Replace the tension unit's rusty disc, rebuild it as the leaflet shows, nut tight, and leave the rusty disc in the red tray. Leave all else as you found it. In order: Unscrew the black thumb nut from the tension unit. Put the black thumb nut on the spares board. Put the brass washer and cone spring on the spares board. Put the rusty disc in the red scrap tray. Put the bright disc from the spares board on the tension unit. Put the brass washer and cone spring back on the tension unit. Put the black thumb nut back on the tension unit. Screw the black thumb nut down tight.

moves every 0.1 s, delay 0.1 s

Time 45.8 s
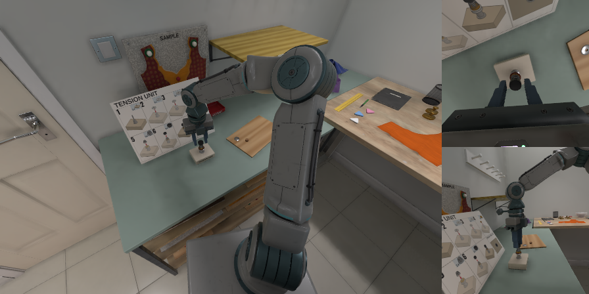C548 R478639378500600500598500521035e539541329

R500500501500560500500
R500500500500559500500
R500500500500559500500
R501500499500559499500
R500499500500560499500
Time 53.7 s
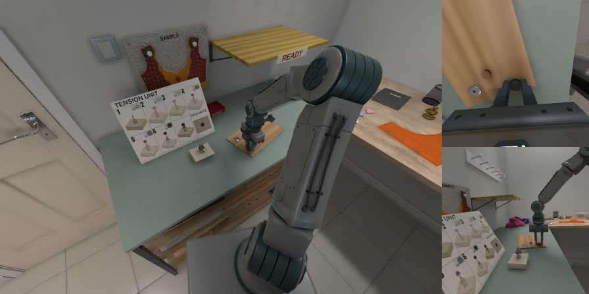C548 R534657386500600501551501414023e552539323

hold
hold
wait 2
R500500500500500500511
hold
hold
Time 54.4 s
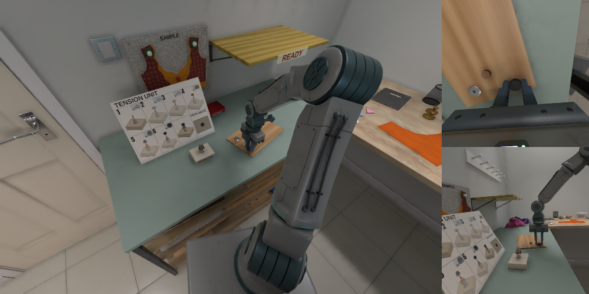C548 R534657385500600500551500414034e552538323

hold
R500497500
R500491500
R498483500
R492475499
R482469497
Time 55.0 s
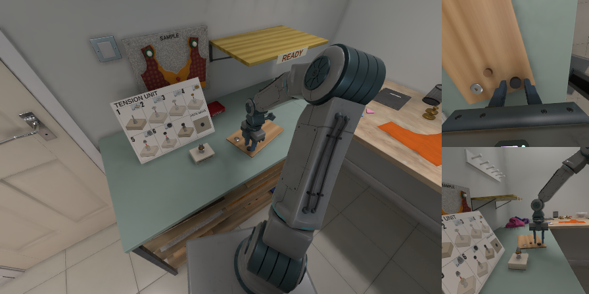C548 R534653385500600501551501414034e552537321

R469467495
R459470494
R452475494
R450479494
R449482494
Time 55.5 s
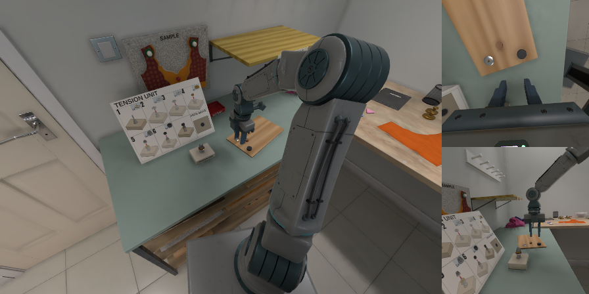C548 R519639383500600501551501414034e544531314

R448486493499500500491
R446489493
R447493493
R450497494
R458503495
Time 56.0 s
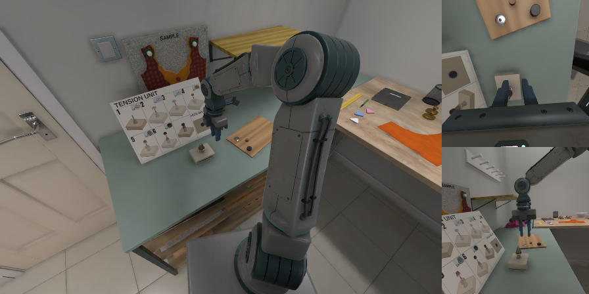C548 R493632380500600500551500414025e534531315

R469509497
R482513498
R492514499
R498512499
hold
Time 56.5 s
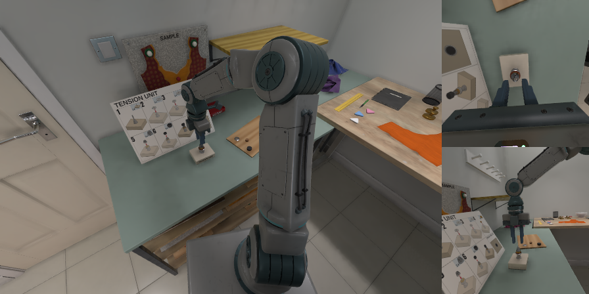C548 R479636379500600500550500414025e528534320

R500502500
hold
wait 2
R500502500
R500505500
R500506500
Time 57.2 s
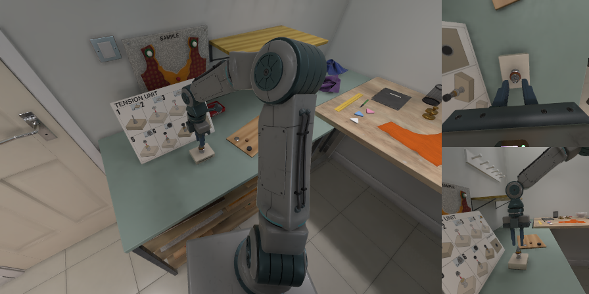C548 R478638379500600500551500414025e528534321

R500506500
R500505500
R500506501
R500506501
R500506500
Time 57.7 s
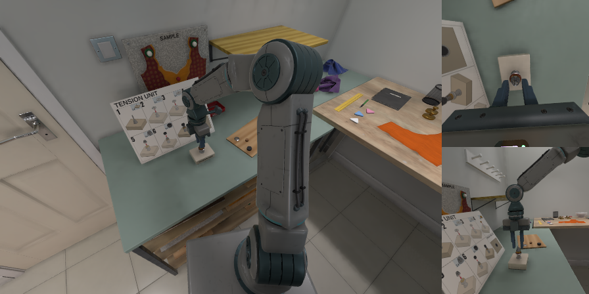C548 R478641379500600500551500414025e527535323

R501505500
R501505500
R500505500
R500506500
R500506500
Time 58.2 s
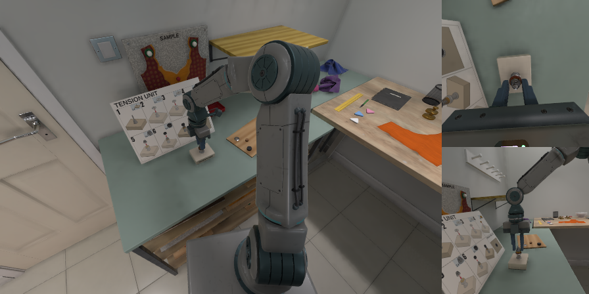C548 R478644379500600500551500414025e527536324

R500506500
R500505499
R500505499
R500500500
hold
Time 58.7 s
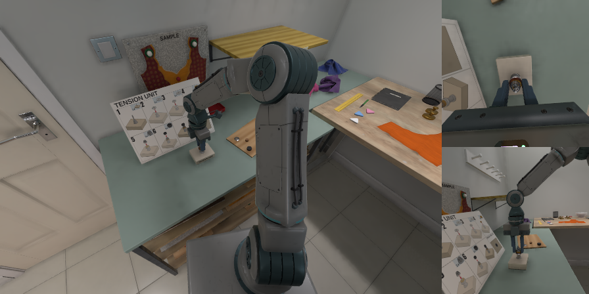C548 R478646379500600500551500414025e527537325

hold
hold
hold
hold
R500499500
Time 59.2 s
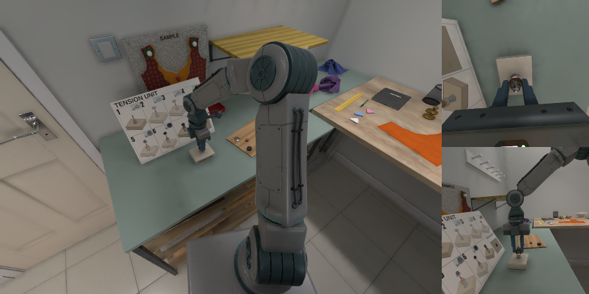C548 R478646379500600500551500414025e527537325

R500498500
hold
hold
hold
R500500499500500500493
hold
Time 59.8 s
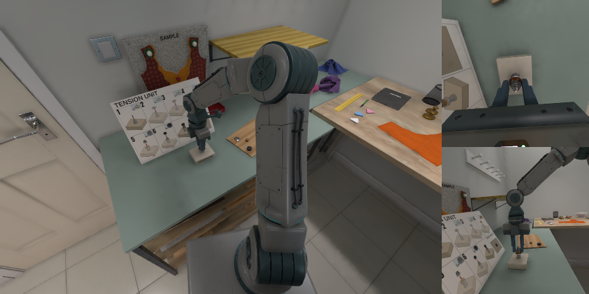C548 R478646379500600500551500414025e527537325

R500500500
hold
R500500500500500500497
R500500500
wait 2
R500493500
R500485500
R500476500
R501474500
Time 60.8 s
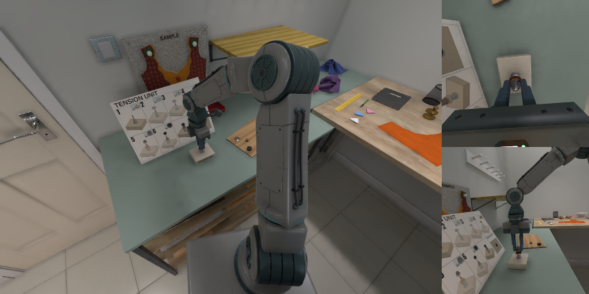C548 R478643378500600500551500414020e527536324

R507477503
R514483507
R526491513
R536496518
R544502522
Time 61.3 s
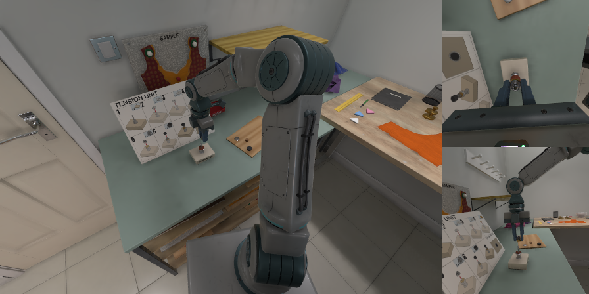C548 R484633381500600500551500414020e530533319

R548506523
R549510523
R549511523
R548513524
R547515523
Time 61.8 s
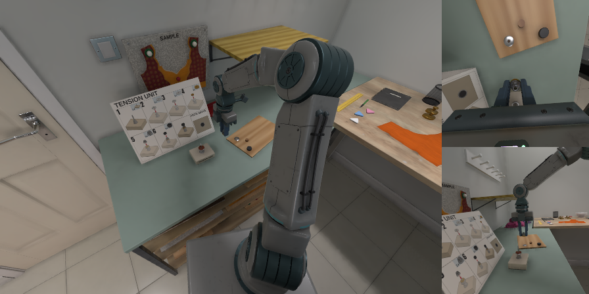C548 R507636392500600500551500414020e539536322

R547517523
R546519522
R544522521
R540525520
R530527515
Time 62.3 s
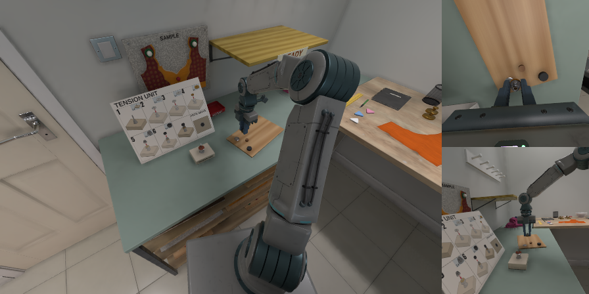C548 R530645403500600500551500414020e550543329

R520526510
R509520505
R503514501
R500509500
R500506499
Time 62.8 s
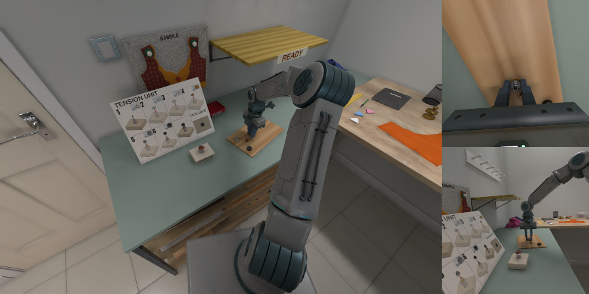C548 R539656408500600500551500414020e554550335

R500503500
hold
hold
R500500500
R500499500500499500511
hold
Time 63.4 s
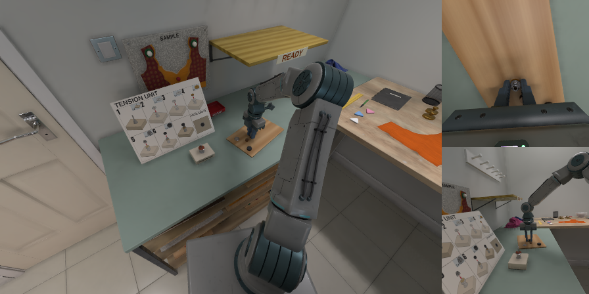C548 R539658408500600500551500414020e554551336

hold
hold
R500498500
R500487500
R498475499
R492468496
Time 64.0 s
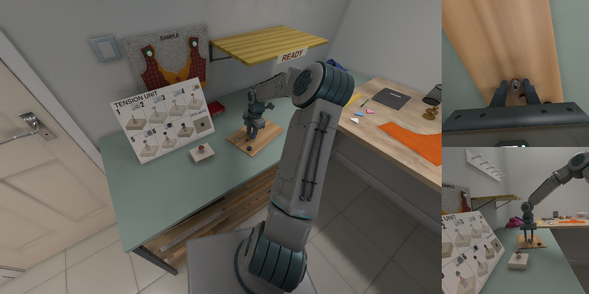C548 R539656407500600500551500414031e554550335

R483468491
R469469485
R458471480
R450475476
R447480474
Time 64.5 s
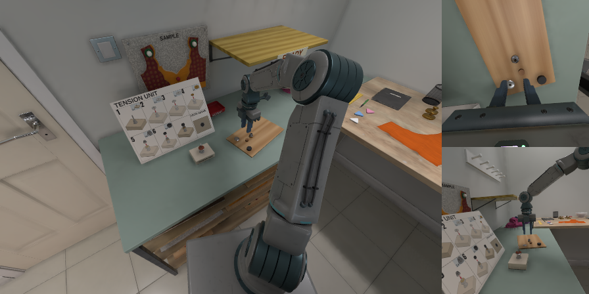C548 R528640402500600500551500414031e548541327

R446484473
R445486473500500500505
R445489474
R445492474
R447497474
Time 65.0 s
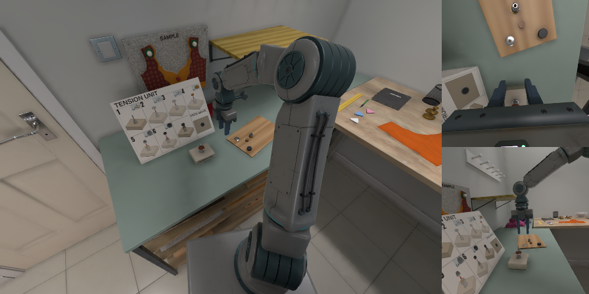C548 R501632390500600500551500414036e537533319

R450500476e483499499
R461507481
R474513487
R487515493
R495513498
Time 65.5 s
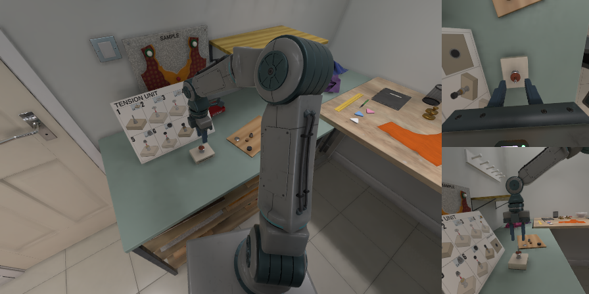C548 R480634379500600500551500414036e528533319

R500509500
hold
hold
hold
R501509500
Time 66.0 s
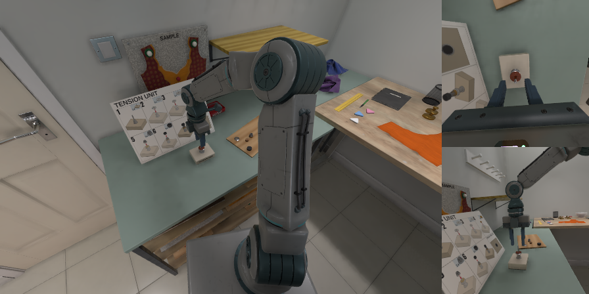C548 R478638379500600500551500414036e528534321

R501518500
R501522500
R500518501
R500512500
R500506500
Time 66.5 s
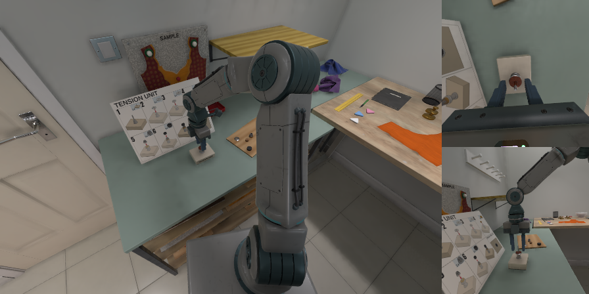C548 R479645379500600500551500414036e527537324

R500503500
hold
R500501500
hold
hold
R500500500500500500486
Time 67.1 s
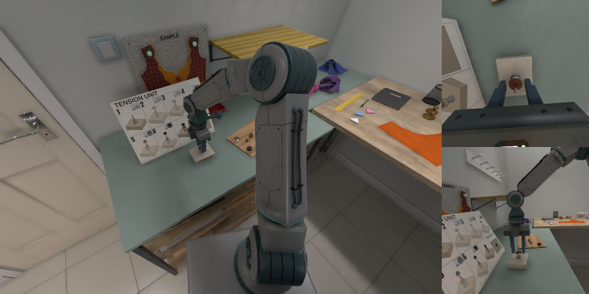C548 R479647379500600500551500414036e527537325

hold
hold
hold
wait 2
R500491500
R500482500
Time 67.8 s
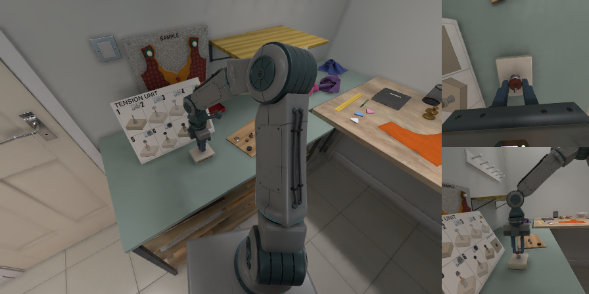C548 R479647379500600500551500414026e527537325

R500474499
R502473501500501501500
R514483511498506503500
R527495521497510506500
R536508530495514508500
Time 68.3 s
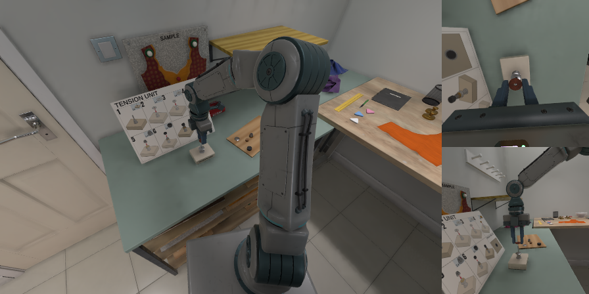C548 R482636381498600499547500412026e529534321

R536512534496516510500
R534514535496517510500
R531513535497516511500
R528512535498516511500
R524511535499516511500
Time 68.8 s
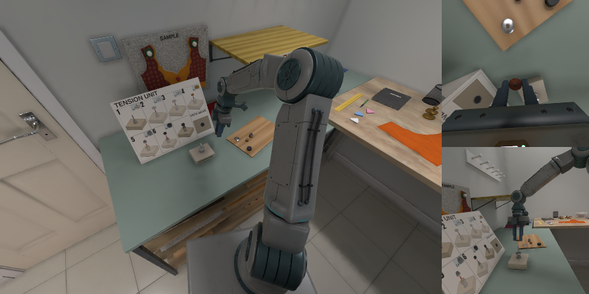C548 R499642397479598495522500402026e542541330

R520510536499517511500
R516509537499517511500
R513508537500517511500
R510507537501516511500
R505506536502516511500
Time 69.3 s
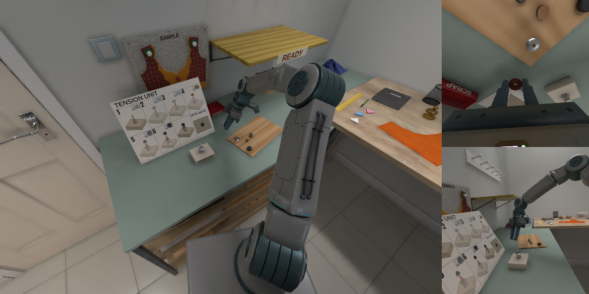C548 R508647416461592503493500400026e552552338

R502505537502517511500
R498504538503517511500
R495502538504517511500
R491501538504516510500
R488500539504516510500
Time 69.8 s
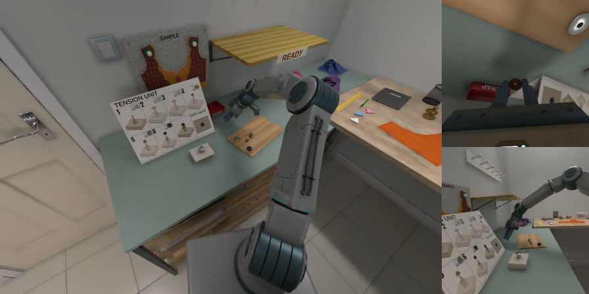C548 R508649434447583520465500406026e557563345

R482499540505515509500
R479498542505513508500
R474497543503508505500
R471497543
R471498537
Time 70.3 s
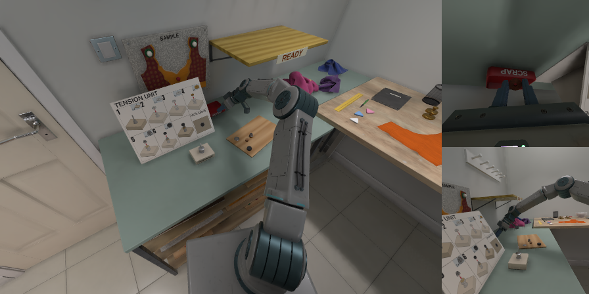C548 R498648455443574535447499415026e552574353

R476499529
R483501520
R489503513
R495502506
hold
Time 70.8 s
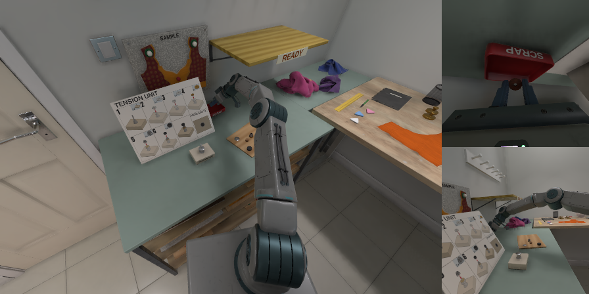C548 R489649467443574535447500415026e538588361

hold
hold
R499500500
R499505501
R500515503
R500521503
